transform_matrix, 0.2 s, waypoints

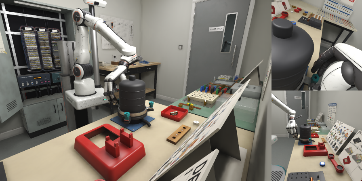R 490 37 89, 25 -1 -97, -3 -100 0, 29, tips 20 41 176, 34 91 178, 9 92 177, -14 57 90, -30 56 81. Base. Camera 1123 -361 361, -74 61 -29, 63 77 1
matrix: 0.968 -0.026 0.250 0.490 -0.025 -1.000 -0.007 0.037 0.250 0.000 -0.968 0.089; gripper: 0.029; thumb: 0.020 0.041 0.176; index: 0.034 0.091 0.178; middle: 0.009 0.092 0.177; ring: -0.014 0.057 0.090; little: -0.030 0.056 0.081
base: 0.000 0.000 0.000

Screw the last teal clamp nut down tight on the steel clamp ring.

matrix: 0.894 0.383 0.231 0.488 0.371 -0.924 0.095 0.036 0.250 0.000 -0.968 0.090; gripper: 0.018; thumb: 0.021 0.047 0.176; index: 0.034 0.086 0.178; middle: 0.009 0.088 0.177; ring: -0.014 0.057 0.094; little: -0.030 0.055 0.084
